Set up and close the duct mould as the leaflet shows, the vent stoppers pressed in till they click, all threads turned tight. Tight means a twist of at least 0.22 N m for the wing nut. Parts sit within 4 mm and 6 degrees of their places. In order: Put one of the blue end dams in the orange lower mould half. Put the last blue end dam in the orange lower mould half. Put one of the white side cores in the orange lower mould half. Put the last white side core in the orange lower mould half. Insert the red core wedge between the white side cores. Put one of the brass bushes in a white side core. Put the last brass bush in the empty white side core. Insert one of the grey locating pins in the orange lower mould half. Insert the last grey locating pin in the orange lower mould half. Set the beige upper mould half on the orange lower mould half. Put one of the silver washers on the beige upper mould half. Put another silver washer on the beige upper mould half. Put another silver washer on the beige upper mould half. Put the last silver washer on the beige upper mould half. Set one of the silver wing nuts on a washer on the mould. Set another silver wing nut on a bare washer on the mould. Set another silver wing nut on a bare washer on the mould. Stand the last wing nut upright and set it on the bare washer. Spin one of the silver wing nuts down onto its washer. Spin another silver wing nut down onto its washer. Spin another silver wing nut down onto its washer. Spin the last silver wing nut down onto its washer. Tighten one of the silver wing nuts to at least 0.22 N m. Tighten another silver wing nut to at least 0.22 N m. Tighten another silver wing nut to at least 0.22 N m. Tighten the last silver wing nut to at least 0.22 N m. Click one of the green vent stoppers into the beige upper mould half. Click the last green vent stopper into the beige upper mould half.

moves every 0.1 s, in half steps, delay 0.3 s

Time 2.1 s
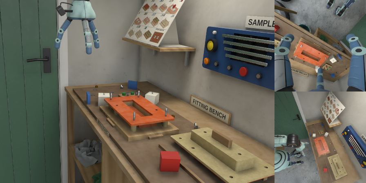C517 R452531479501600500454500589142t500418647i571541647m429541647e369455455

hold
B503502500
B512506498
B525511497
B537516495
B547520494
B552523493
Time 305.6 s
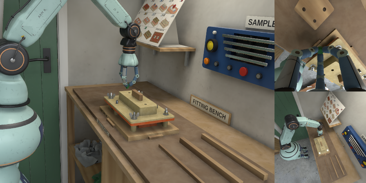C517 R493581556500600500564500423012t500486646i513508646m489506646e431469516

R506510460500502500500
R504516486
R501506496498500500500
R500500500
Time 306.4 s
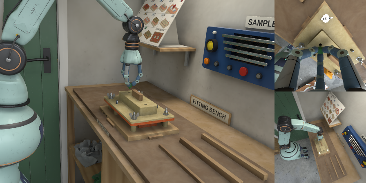C517 R495576536500600500564500423012t500486646i513508646m489506646e428465509

R502522502
R498514498
R499510496
R499508496
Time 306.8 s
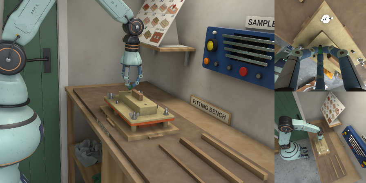C517 R495580536500600500564500423012t500486646i513508646m489506646e430466510

R500506498
R500506500
hold
hold
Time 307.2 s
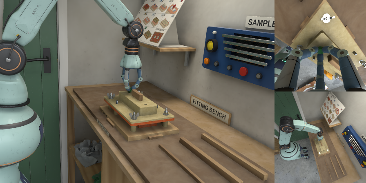C517 R495582535500600500564500423012t500486646i513508646m489506646e431467510

R500500500
Ri475484482m524485482
R500502500t500524485i471482477m528482477
R500510500t500534475i461477461m538477461
R500518500t500535474i460476459m539476459
R500524500i460476459
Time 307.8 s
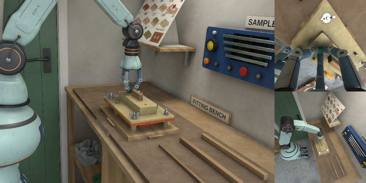C517 R495582536500600500564500423012t500486646i513507646m489506646e431467510

R500530500
R500530500m540477458
hold
hold
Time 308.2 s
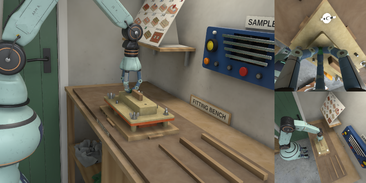C517 R495584536501600500564499423010t500487645i512508645m490506645e432467510

R500520498
R500510498
R500502500
R500496500
hold
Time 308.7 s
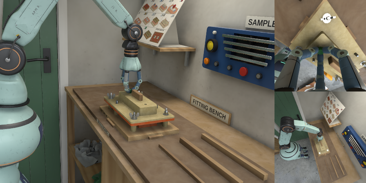C517 R495584536501600500564500423010t500487645i512508645m490506645e432467510

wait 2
Rt500527482i467480472m533481471
Rt500510495i487492493m513492493
Rt500499500i501500500m499500500
Rt500497500i502501500m498501500
R500500500t500496499i503502499m496502499
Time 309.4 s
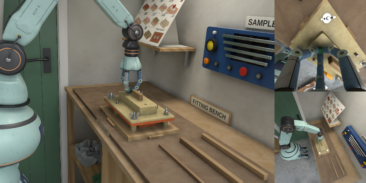C517 R495583536500600500564500423011t500486645i512508646m490506646e431467510

Rt500491500i507504500m490506500
Rt500491501i508504500m490506500
Rt500495501i505502501m493504501
hold
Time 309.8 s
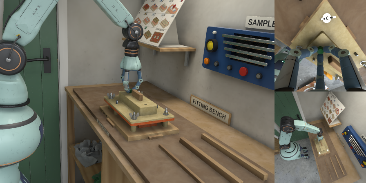C517 R495583536500600500564500423019t500482645i515510646m486508646e431467510

hold
R500480500
R501462508500504500500
R502466541500520500500
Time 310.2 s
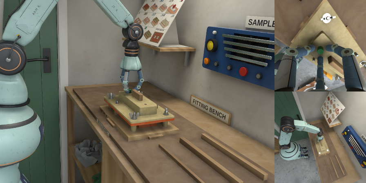C517 R495583536500600500564500423034t500475646i521513646m478513646e431467510

R504486576500536500500
R509512599500546500500
R509530611500554500500
R508538617500556500500
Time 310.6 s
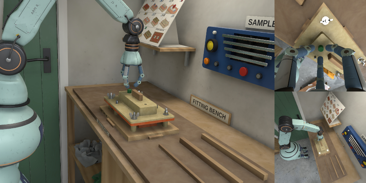C517 R495577541501600500556500417034t500475646i521512647m478513647e430467513

R508538615500554500500
R507540612502554500500
R507538612502554498500
R508536606500552498500
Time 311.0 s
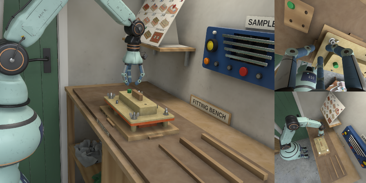C517 R497583565500600499520499402034t500475646i521512647m478513647e437477526

R507534598500548498500
R506526576502536500500
R503516545502522500500
R501506520502512498500
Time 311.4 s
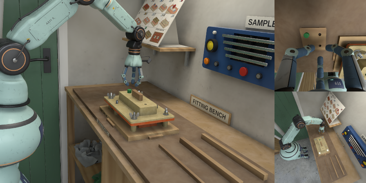C517 R499591589500600499480499402034t500475646i521512647m478513647e442491540

R501502506
hold
hold
hold
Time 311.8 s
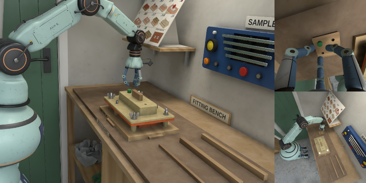C517 R499594598500600500466500406034t500475646i521512647m478513647e443495543

R500512500
R500526500
R500538500
R500542500
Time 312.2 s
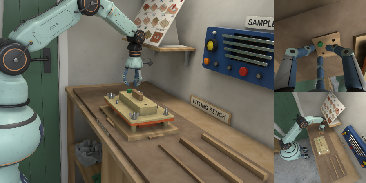C517 R500595598500600500466500406034t500475646i521512647m478513647e443495543

R500536500
R500524500
R500512500
hold
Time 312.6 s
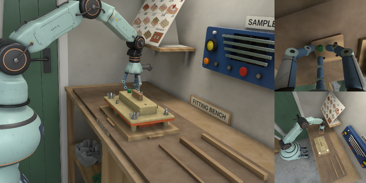C517 R500603598500600500466500406034t500475646i521512647m478513647e445499545

hold
R500500500t500504500i496498500m504497500
hold
Rt500504500i496497500m504497500
Rt500504500i496497500m505498500
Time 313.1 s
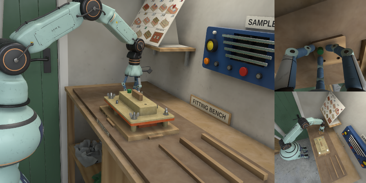C517 R500604598500600500466500406034t500475646i521512647m478513647e445500545

Rt500504500i496497500m505498500
Rt500504500i496498500m505498500
Rt500504500i495498500m505497500
Rt500504501i495498500m505497500
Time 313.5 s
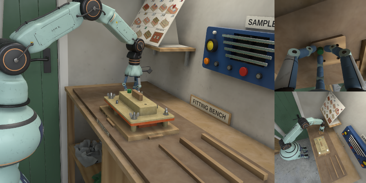C517 R500604598500600500466500406022t500481646i516509647m483510647e445500545

Rt500500501i499500499m501499499
Rt500507496i489494493m511494493
Rt500515491i480488486m520488486
Rt500521487i474485481m526485481
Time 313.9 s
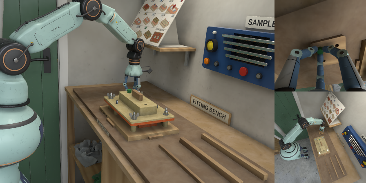C517 R500604598500600500466500406015t500484647i513508648m487508648e445500545

Ri475486482
Rt500519489i476486483
hold
hold
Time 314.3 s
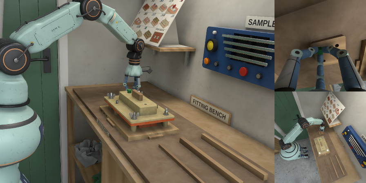C517 R500604598500600500466500406012t500486646i512507646m488507646e445500545

R498490500
R496474497
R489452494
R478430488
R472410473
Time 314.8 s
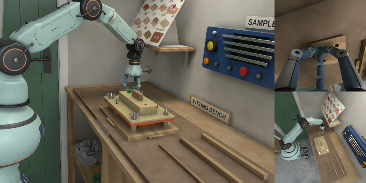C517 R499603598500600500466500406012t500486646i512507646m488507646e444498545

R473398455
R489420425
R508446396
R521470380
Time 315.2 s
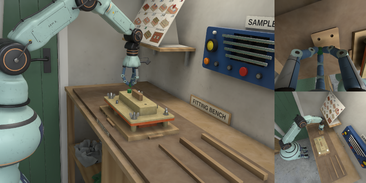C517 R495586594501600501466501406012t500486646i512507646m488507646e437484537

R525482378
R526486376
R527486379
R528488377
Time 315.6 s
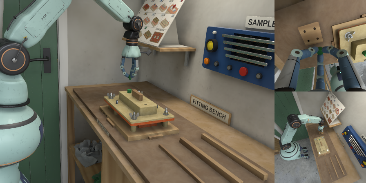C517 R497576571501600501466501406012t500486646i512507646m488507646e434473523

R527488379
R527488379
R527486379
R528488375
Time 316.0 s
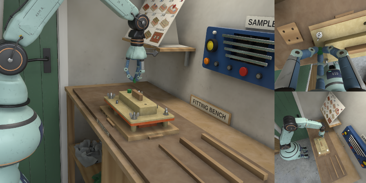C517 R502573544500600501466501406012t500486646i512507646m488507646e433468511

R527490379
R526498387
R522510396
R514528435
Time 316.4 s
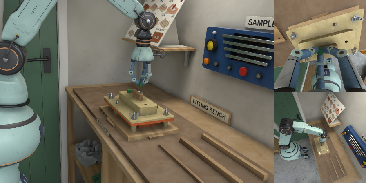C517 R508570518500600501466501406012t500486646i512507646m488507646e433467502

R506538475
R501526496
R500510500
hold
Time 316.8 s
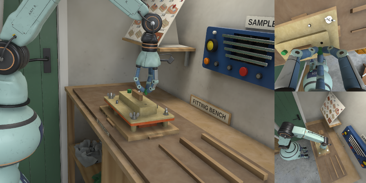C517 R512574499500600501466501406012t500486646i512507646m488507646e437469497

hold
R502512502
R504524503t500519489m524485483
R500524500
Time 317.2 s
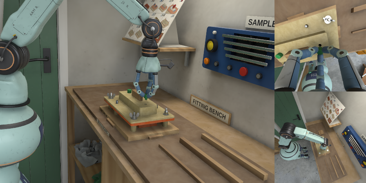C517 R512576499500600500466500406012t500486646i512507646m488507646e438469497

R498514500
R496510499
R494508499
R496508499
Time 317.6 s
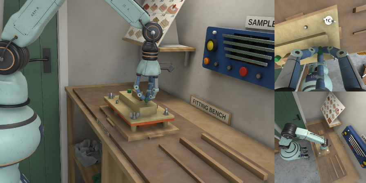C517 R513580499500600500466500406012t500486646i512507646m488507646e440471497

R500506500
hold
hold
R500500500
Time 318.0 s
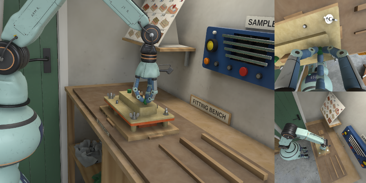C517 R512582499500600500466500406012t500486646i512507646m488507646e440471497

Ri477485483
R500502500t500523485i472483479m528483478
R500510500t500533475i462477463m538477462
R500518500t500534474i461477461m539476460
R500524500i461476460m539476459
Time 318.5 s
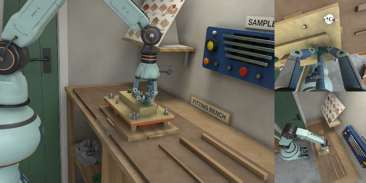C517 R512582499500600500466500406012t500486646i512507646m488507646e440471497

R500530500
R498530500t500532476i460477459m539476459
hold
hold
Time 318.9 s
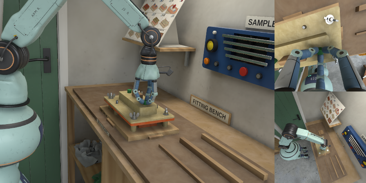C517 R512584500501600500466500406011t500487644i512507645m489508645e441471497

R500520500
R500510500
R500502500
R500496500
R500496500
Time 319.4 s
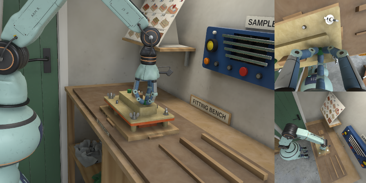C517 R512584500501600500466500406011t500487644i511507645m489507645e441471497

hold
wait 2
R500498500t500526483i467481472m533480472
Rt500509496i487492493m513492493
Rt500499500i501500500m499500500
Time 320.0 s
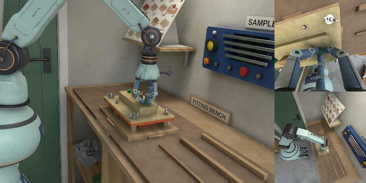C517 R512583499500600500466500406011t500487644i512507645m489507645e441471497

Rt500497500i502501500m498501500
Rt500496499i503502499m497502499
Rt500491500i508505500m492504500
Rt500492501i508505500m491505500
Rt500495502i506503501m494503501
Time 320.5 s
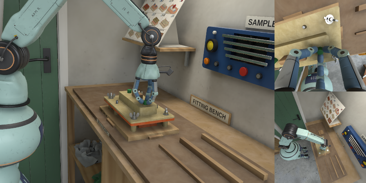C517 R512583499500600500466500406018t500483645i514508646m486509646e441471497

hold
hold
R498492500
R496484497t500494500i505503500m495503500
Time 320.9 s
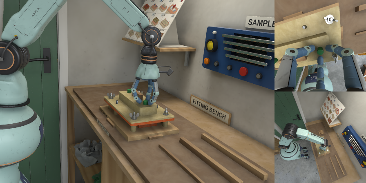C517 R512583500500600500466500406034t500475647i522512646m478513646e441471497

R489472494t500482500i515509500m484509500
R481464491t500483500i515509500m485508500
R476456488
R472454487
R473456490
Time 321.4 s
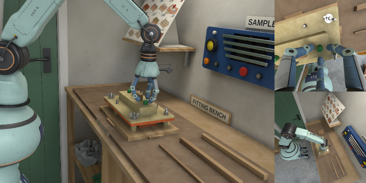C517 R510579499501600500466500406054t500464647i530517647m470518647e436468497

R477464490
R485474492
R491482494
R496492497
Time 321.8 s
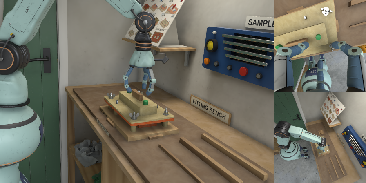C517 R505569496501600500466500406070t500457647i537522646m463521647e428463496

hold
hold
hold
hold
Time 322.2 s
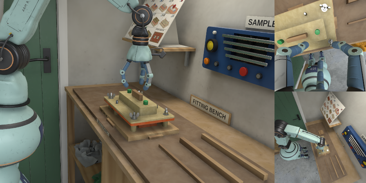C517 R503566495501600500466500406070t500457647i538522646m463521647e426462496

hold
hold
hold
hold
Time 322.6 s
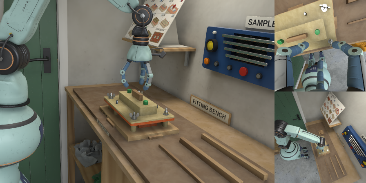C517 R503566495500600500466500406070t500457647i538522646m463521647e426462496

hold
hold
hold
hold
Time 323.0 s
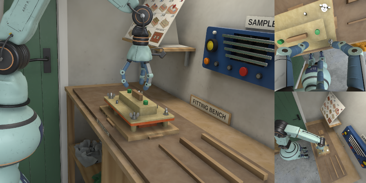C517 R503566495500600500466500406070t500457647i538522646m463521647e426462496

done
